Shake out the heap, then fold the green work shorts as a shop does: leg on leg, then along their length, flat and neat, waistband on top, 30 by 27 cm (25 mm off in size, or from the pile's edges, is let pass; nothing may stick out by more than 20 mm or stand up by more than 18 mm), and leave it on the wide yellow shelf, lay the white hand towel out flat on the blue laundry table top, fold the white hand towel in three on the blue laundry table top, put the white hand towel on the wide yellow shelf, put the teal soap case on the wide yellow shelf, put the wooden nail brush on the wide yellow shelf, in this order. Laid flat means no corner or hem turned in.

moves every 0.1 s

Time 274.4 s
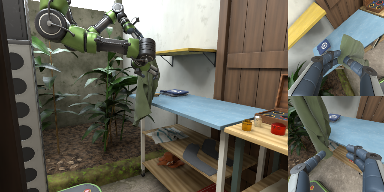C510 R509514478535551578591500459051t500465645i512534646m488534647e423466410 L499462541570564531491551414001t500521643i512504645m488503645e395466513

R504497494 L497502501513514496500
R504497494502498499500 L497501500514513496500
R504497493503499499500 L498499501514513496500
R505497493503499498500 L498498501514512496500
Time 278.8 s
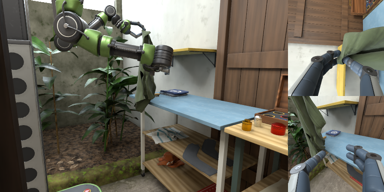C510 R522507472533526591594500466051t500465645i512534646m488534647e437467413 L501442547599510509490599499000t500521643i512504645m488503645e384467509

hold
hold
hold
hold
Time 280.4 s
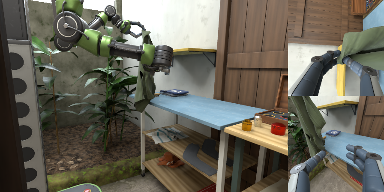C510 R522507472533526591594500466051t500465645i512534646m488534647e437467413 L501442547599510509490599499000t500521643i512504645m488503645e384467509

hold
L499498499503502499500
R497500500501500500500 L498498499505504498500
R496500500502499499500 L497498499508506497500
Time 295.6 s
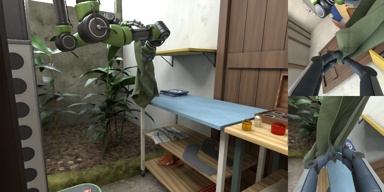C510 R509490522500541591581446524000t500492646i512506647m488504647e453465424 L496437545585504447539564566000t500520643i512504645m488503645e387467512

hold
Rm500478488
hold
hold
hold
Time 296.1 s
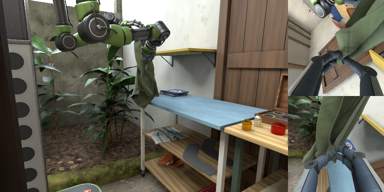C510 R509490522500541591581446524000t500492646i512506647m488504647e453465424 L496437545585504447539564566000t500520643i512504645m488503645e387467512

hold
hold
hold
hold
hold
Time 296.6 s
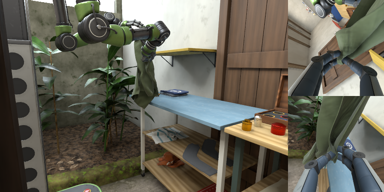C510 R509490522500541591581446524000t500492646i512506647m488504647e453465424 L496437545585504447539564566000t500520643i512504645m488503645e387467512

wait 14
R500499497499501498500 L498501499499498501500
R500498494498502496500 L497504499497495503500
R501497490497504493500 L495509498494491505500
R501496487496506491500 L494512497492489507500
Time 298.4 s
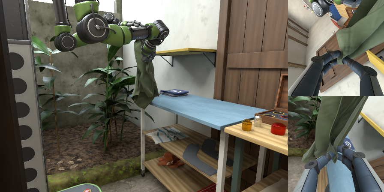C510 R509490521502542591580445524000t500492646i512506647m488504647e451466423 L496439545586504450535567566000t500520643i512504645m488503645e385467511

R502495485496507489500t500527484 L493514496491487508500
R502494484496508489500 L493515496491487509500
R502495485496508489500 L494516497490487509500
R502495485496507489500 L495516497490487509500
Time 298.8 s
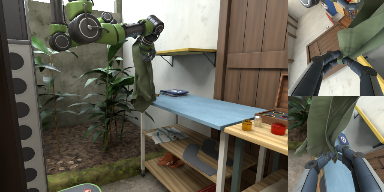C510 R510489515517546587573435520000t500492646i512506647m488504647e446467419 L494445544593509465515578561000t500520643i512504645m488503645e380467506

R503495485496507489500 L495516497490487509500
R503495485496507489500 L494516496490486509500
R502495485495508490500 L494516496490486510500
R502494485495508489500 L495516496491487510500
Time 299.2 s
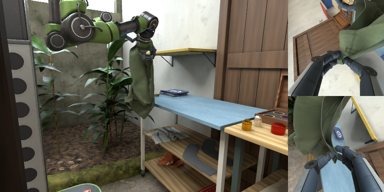C510 R512487510531547583566427517000t500492646i512506647m488504647e440467415 L492451544596516479497586552000t500520643i512504645m488503645e376467504

R502495484495507489500 L495516496491487509500
R502495484496507489500 L495516496490487509500
R502495484495506491500 L495516496490486508500
R503494484494506492500 L496516495490486507500
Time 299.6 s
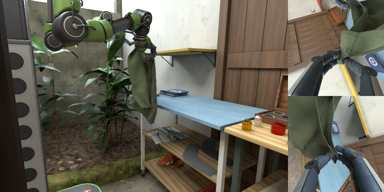C510 R513486504544547577558420517000t500492646i512506647m488504647e435467411 L491457543596526492479590539000t500520643i512504645m488503645e374467504

R503494484493505493500 L496517495490485505500
R503494484493504493500 L496518495490485505500
R503494484493504493500 L496518495490485505500
R503494484493504493500 L496518494490485505500
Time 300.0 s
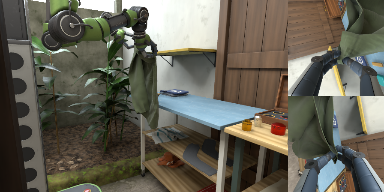C510 R515484499552549570552417521000t500492646i512506647m488504647e433467409 L490464542595532506468592523000t500520643i512504645m488503645e371467504

R503494484494505493500 L496518494490485505500
R503493484494505493500 L497518494490484505500
R502493484493504493500 L497518494490484506500
R502493483493504493500 L497518493490485506500
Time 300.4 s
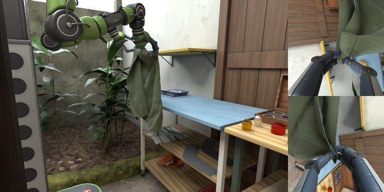C510 R516482493560550563546415525000t500492646i512506647m488504647e431467407 L489471540590539520459591505000t500520643i512504645m488503645e370466505

R503493483493504493500 L497518494490485505500
R503494484493505494500 L498518494491486505500
R502494486494504494500 L498515495492487504500
R501496489496503496500 L498512496494490504500
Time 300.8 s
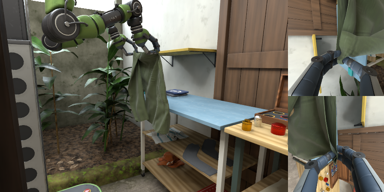C510 R518480488566550555541414530000t500492646i512506647m488504647e430467405 L488477539583547530455588487000t500520643i512504645m488503646e372467506

R501497493 L498507497496494502500
R500498496499501499500
L498500500
hold
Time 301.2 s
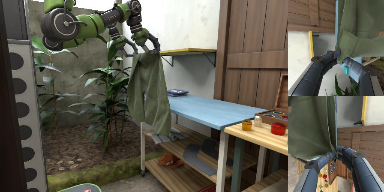C510 R518479486568550553539413531000t500492646i512506647m488504647e430467405 L488479538580550533454587481000t500520643i512505644m488503646e372467506

hold
hold
hold
hold
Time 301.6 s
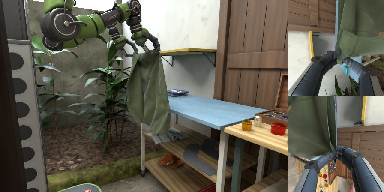C510 R518479486568550553539414531000t500492646i512506647m488504647e430467405 L488479538580550532454587481000t500520643i512505644m488503646e372467506

hold
hold
hold
hold
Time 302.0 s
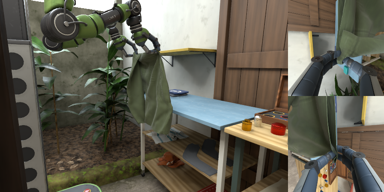C510 R518479486568550553539414531000t500492646i512506647m488504647e430467405 L488479538580550532454587481000t500520643i512505644m488503646e372467506

hold
hold
hold
hold
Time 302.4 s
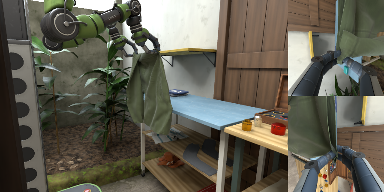C510 R518479486568550553539413531000t500492646i512506647m488504647e430467405 L488479538580550532454587481000t500520643i512505644m488503646e372467506

hold
hold
hold
hold
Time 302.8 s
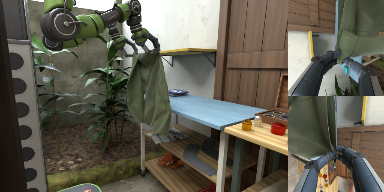C510 R518479486568550553539413531000t500492646i512506647m488504647e430467405 L488479538580550532454587481000t500520643i512505644m488503646e372467506

hold
hold
hold
hold
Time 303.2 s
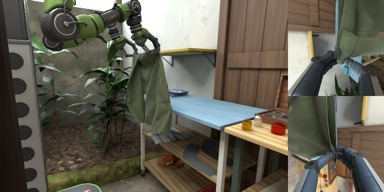C510 R518479486568550553539413531000t500492646i512506647m488504647e430467405 L488479538580550532454587481000t500520643i512505644m488503646e372467506

hold
hold
hold
hold
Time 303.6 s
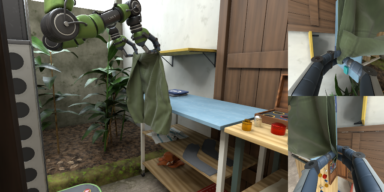C510 R518479486568550553539413531000t500492646i512506647m488504647e430467405 L488479538580550532454587481000t500520643i512505644m488503646e372467506

hold
hold
hold
hold
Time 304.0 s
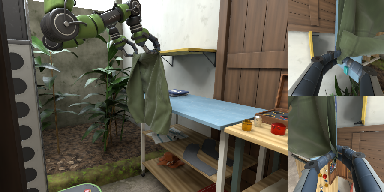C510 R518479486568550553539413531000t500492646i512506647m488504647e430467405 L488479538580550532454587481000t500520643i512505644m488503646e372467506

hold
hold
hold
hold
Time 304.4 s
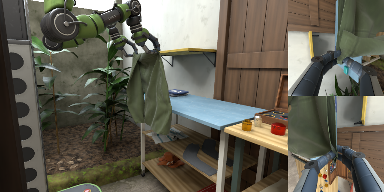C510 R518479486568550553539413531000t500492646i512506647m488504647e430467405 L488479538580550532454587481000t500520643i512505644m488503646e372467506

hold
hold
hold
hold
hold
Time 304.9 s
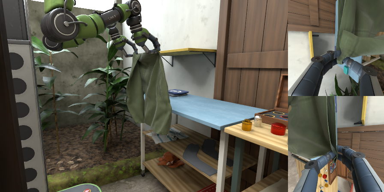C510 R518479486568550553539413531000t500492646i512506647m488504647e430467405 L488479538580550532454587481000t500520643i512505644m488503646e372467506

hold
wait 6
R500494499500497498500 L500499500499501500500
R501489499500494495500 L501498499496501499500
R502482499500490492500 L504498497493502498500
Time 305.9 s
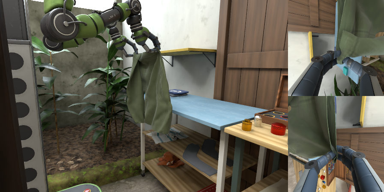C510 R518477486567548556535412533000t500492646i512506647m488504647e430467405 L489479537581550530454586479000t500520643i512505644m488503646e373467506

R502477500500488490500 L505497495491502497500
R502474501500486489500 L506497494490503497500
R503472501500485488500 L507497494490503497500
R503473501500484488500 L507497493489504497500
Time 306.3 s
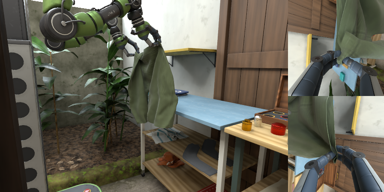C510 R519470487563541566520409537000t500492646i512506647m488504647e429467405 L491479536583551523456585471000t500520643i512505644m488503646e375467506

R503473501500485488500 L507497492489504497500
R503473502501485488500 L507497492489504497500
R503474502500485488500 L507497492489503497500
R502475501500485488500 L508497492489503497500
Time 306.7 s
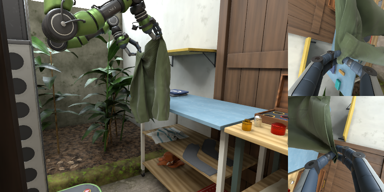C510 R521459488554531578497408539000t500492646i512506647m488504647e429467406 L494478532586550511458582460000t500520643i512504645m488503646e378467507

R502475501500485488500 L508497491489503497500
R503475501500485489500 L508497491489503497500
R503475502501485489500 L508497491489503497500
R503475502502485488500 L508497491488503498500
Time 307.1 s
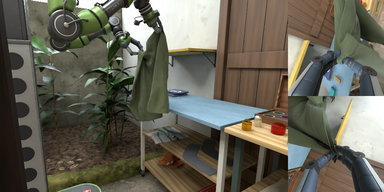C510 R522451489542525587478410536000t500493646i512506647m488504647e431467409 L498477529588548501459577451000t500520643i512504645m488503646e380467508

R503476502503486487500 L508496491487504499500
R503476501503487486500 L508496490486504501500
R503477501503487486500 L509496490486504501500
R503477502504487486500 L509497490486504501500
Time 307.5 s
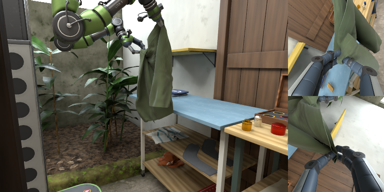C510 R523442490531516594457414528000t500493646i512506647m488504647e434467411 L501476525587548489456568441000t500520643i512504645m488503646e385467510

R503477502504487487500 L509496490486504501500
R503477502504487487500 L509496489486504501500
R503478502504487487500 L509496489486504501500
R503478502504487486500 L509496489486504501500
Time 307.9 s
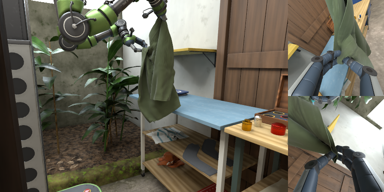C510 R524435491517507598441421516000t500493646i512506647m488504647e439467413 L505475521586546477452556433000t500520643i512504645m488503646e390467512

R503479502504487486500 L510496489486504502500
R503478502504487486500 L510496489486504502500
R503480502504488487500 L510496489487504501500
R502482502503490489500 L508497490489504501500
